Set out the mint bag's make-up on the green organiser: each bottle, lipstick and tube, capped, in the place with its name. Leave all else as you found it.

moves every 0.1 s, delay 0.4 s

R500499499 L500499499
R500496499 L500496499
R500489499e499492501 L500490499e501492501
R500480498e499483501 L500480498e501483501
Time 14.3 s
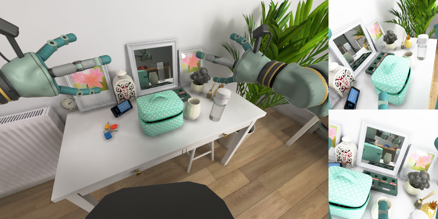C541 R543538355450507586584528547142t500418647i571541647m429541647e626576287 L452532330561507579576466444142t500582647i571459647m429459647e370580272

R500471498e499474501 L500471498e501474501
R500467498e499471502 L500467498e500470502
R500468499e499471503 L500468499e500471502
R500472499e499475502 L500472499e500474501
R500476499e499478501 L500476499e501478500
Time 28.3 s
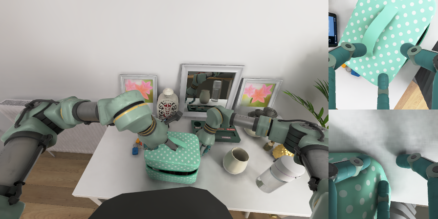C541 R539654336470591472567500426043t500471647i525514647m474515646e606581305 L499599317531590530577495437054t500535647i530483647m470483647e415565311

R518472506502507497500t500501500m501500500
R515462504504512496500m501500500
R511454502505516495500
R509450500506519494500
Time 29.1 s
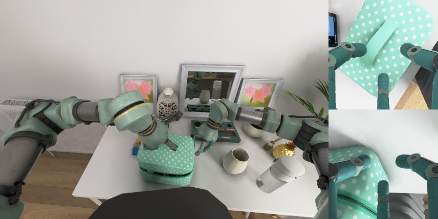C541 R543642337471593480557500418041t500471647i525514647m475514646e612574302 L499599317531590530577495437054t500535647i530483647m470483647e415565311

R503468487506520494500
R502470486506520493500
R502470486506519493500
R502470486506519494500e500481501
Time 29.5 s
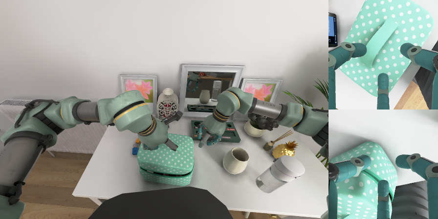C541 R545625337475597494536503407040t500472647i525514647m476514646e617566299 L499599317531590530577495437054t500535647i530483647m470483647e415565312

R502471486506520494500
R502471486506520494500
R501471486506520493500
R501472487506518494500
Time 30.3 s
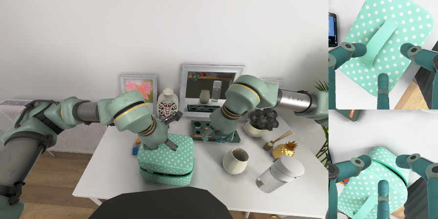C541 R548605328493598517490517402040t500472647i525514647m476514646e619554298 L499600317531590530577495437054t500535647i530483647m470483647e415565312

R499495497
hold
hold
L500506502
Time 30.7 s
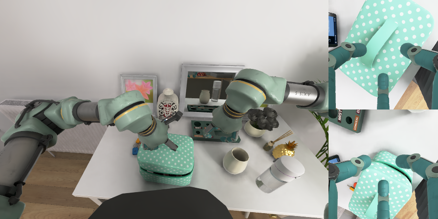C541 R549597325502597524474523406040t500472647i525514647m476514646e617548301 L499600317531590530577495437054t500535647i530483647m470483647e415565312

L501514505501501500500
L502522508500502501500
L503524509
L503522508500501500500
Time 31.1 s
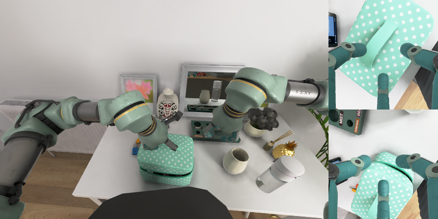C541 R549596325504597524472524407040t500472647i525514647m476514646e616547301 L499600317531590530577495437054t500535647i530483647m470483647e415565312

L504520506t500495500i496502500m504502500
L504516505i496503500m504503500
L504514504t500495500i496503500m504503500e503515498
L503508503t500494500i496503500m504503500
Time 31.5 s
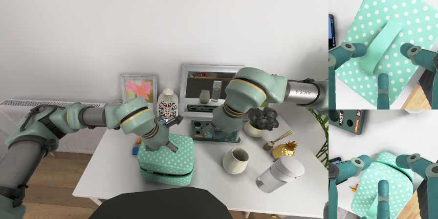C541 R549596325504597524472524407040t500472647i525514647m476514646e616547301 L501608321530591529576495435054t500535647i530483647m470483647e415570311

L501504501t500495500i495502500m504502500
L500500501t500495500i495502500m504502500
L499500502t500494500i495502500m504502500
L499500503t500494500i495503500m504502500
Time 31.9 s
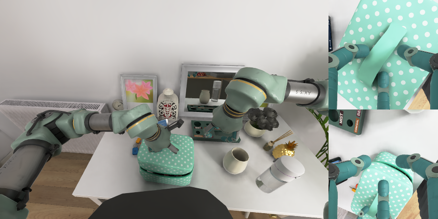C541 R549596325504597524472524407040t500472647i525514647m476514646e616547301 L502613323531590529576495435044t500530647i526485647m474485647e416574310

L499500503t500494500i495503500m504502500
L499500503t500494500i495503500m504502500
Lt500494500i495503500m504502500
L499500501t500494499i495503499m504502500
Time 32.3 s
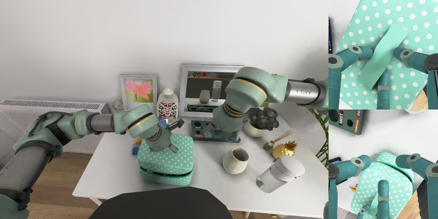C541 R549596325504597524472524407040t500472647i525514647m476514646e616547301 L502614324531590529576495435033t500524647i521487647m478488646e416575310

Lt500494499i495503499m504502500
L499499500t500495500i495503500m504502500
L500498501500501500500t500496500i496503500m504502500
L500493509497501498500t500496500i496503500m504502500
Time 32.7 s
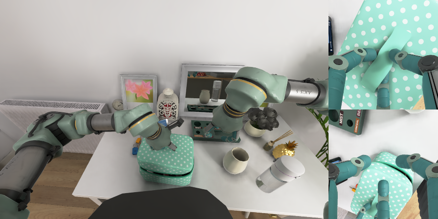C541 R549596325504597524472524407040t500472647i525514647m476514646e616547301 L502614325531590529576495435020t500516647i516490647m483490646e416575310

L501488518494502495500t500495500i495503500m504502500
L502484530490502493500t500495500i495503500m505503500
L503485537488503491500t500495500i495503500m505503500
L504488542487503490500t500494499i494503499m506504499
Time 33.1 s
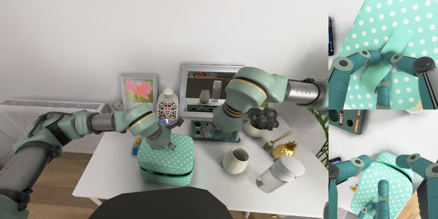C541 R549596325504597524472524407040t500472647i525514647m476514646e616547301 L502614326531591529576495435010t500511647i511494647m487493647e416576310

L504492544487502490500t500493499i494503499m507504498e513506503
L504498544487502490500i493504499m508505498
L504504543487501490500t500488493i486508490m516510490
L504511542487501490500t500477486i473516479m528517479
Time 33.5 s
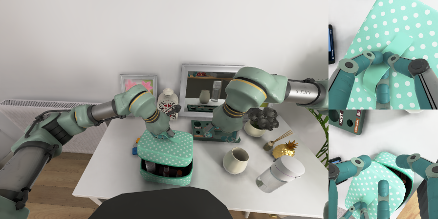C541 R549596325504597524472524407040t500472647i525514647m476514646e616547301 L504610336539590517573481434002t500507648i507496648m489493648e415575310

L503516541487500490500t500469478i465521466m537522467
L503520538487500491500
L502523535488499491500t500470479
L502522527491499493500
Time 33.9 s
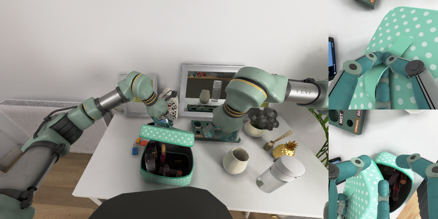C541 R549596325504597524472524407040t500472647i525514647m476514646e616547301 L506609352550586501568461438000t500506648i506497649m490494649e420577311

L501518519493499495500i465521467
R499498498 L500510509
hold
hold
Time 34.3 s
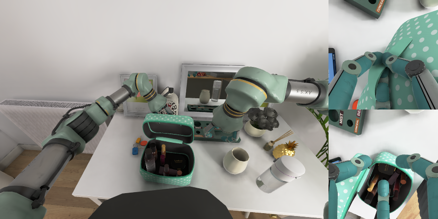C541 R549596325504597524472524407040t500472647i525514647m476514646e616547301 L508617365560579486562444445000t500505648i505496648m491493649e432577313

hold
hold
R490499498499500500500t500501500i499499500
R480500497498500500500m501499500
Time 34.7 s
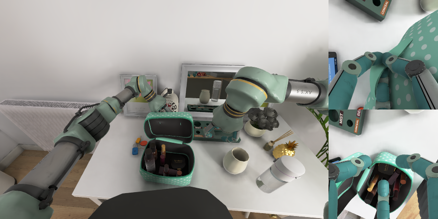C541 R549596324504597524472524407040t500472647i525514647m476514646e616547301 L508621369562577483561439449000t500505648i505496648m491493649e441576314

R465503496496500500500
R455507496495500500500 L499499499500500499500
R446510495494500501500
R442511495494500501500 L499499498
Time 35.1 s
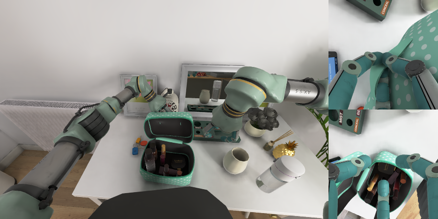C541 R548596324504597523472523407040t500472647i524514647m476514646e615547301 L508621369562577483561440448000t500505648i505496648m491493649e441576314

R440511494494499501500
R440511494494499501500
R439512494494499501500
R439512494494500502500
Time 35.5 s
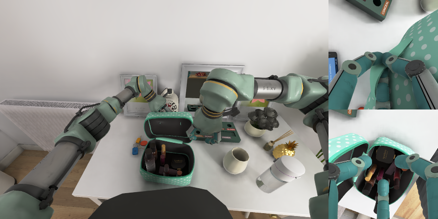C541 R532599323503598517472517406038t500473647i524513647m477513646e602548312 L508621369562576483560439449000t500505648i505496648m491493649e441575314

R439512494494500502500
R441511494495500502500
R447510494495499501500
R455509495496499501500
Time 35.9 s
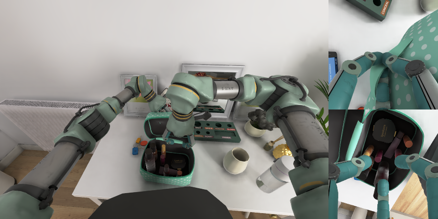C541 R511603321502600509473510404038t500473647i524513647m477513646e581552322 L508621369562576483561439449000t500505648i505496648m491493649e441576314

R467509496497499501500
R478509497498500501500
hold
R497502499
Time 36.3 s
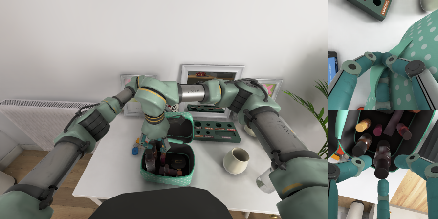C541 R491607319501600502473503404038t500473647i524513647m477513646e561556326 L508621369562576483561439449000t500505648i505496648m491493649e441576314

hold
R500499499
hold
hold
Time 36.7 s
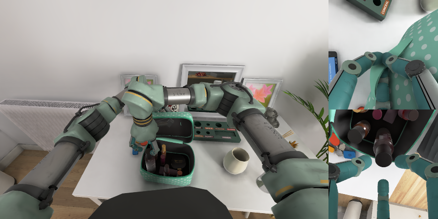C541 R483610319500600500473500404038t500473647i524513647m477513646e552559327 L508621369562576483560439449000t500505648i505496648m491493649e442576314

hold
R501499499
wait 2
R502507498
R503514498
R503519498500499500500
R502517499
R501515498
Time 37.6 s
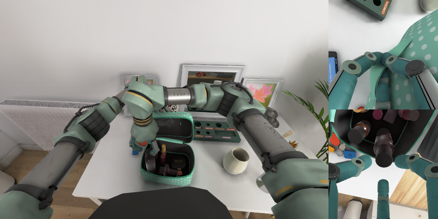C541 R483611319500600500473500404038t500473647i524513647m477513646e552559327 L508621369562576483560439449000t500505648i505496648m491493649e441576314

R501513498
R500508499
hold
hold
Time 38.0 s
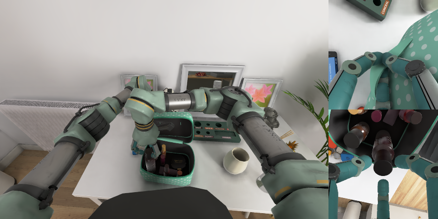C541 R484616318500600500474500403038t500473647i524513647m477513646e553563326 L508621369562576483560439449000t500505648i505496648m491493649e441576314

Rt500505500i496498500m503498500
Rm504498500
Rt500506500i495497500
Rt500506500i495497500m504498500
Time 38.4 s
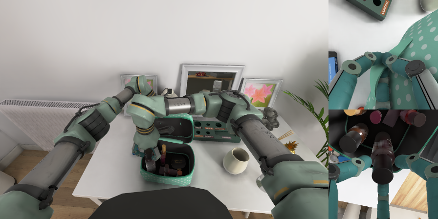C541 R484620318500600500474500403038t500473647i524513647m477513646e553566326 L508621369562576483560439449000t500505648i505496648m491493649e441576314

Rt500505500i495497500m504498500
Rt500501500i499499500m500499500
Rt500506497i492495496m508495497
Rt500513494i484491491m515491492
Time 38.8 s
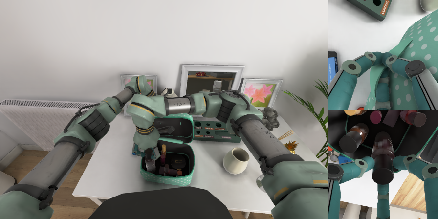C541 R484620318500600500474500403030t500478647i520512647m480512646e553566326 L508621369562576483560439449000t500505648i505496648m491493649e441576314

Rt500517491i479488487m521488488
Rm519489489
Ri481488489
hold
R500497499
R500487499
